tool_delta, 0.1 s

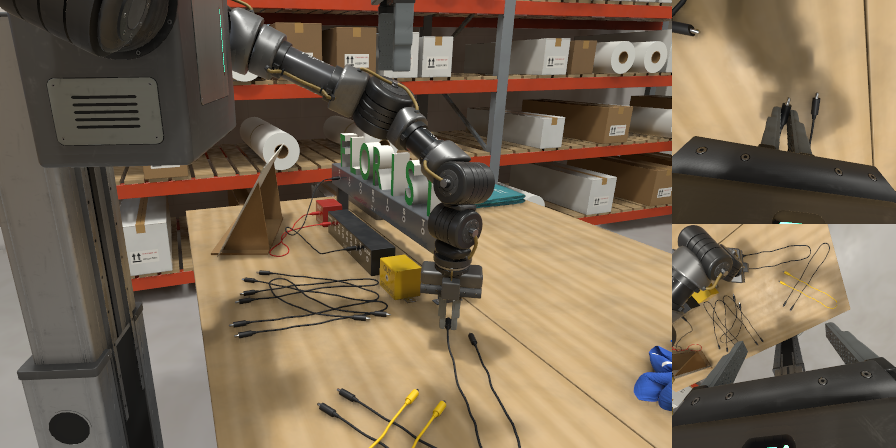R 75 -3 656, 0 100 0, 5 0 -100, 110. L 217 483 828, 3 100 8, 97 -1 -24, 11. Base. Camera 530, 0 32 95, 100 1 0

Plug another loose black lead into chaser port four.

R500500500500500500500 L509476472499497481490 B500500500
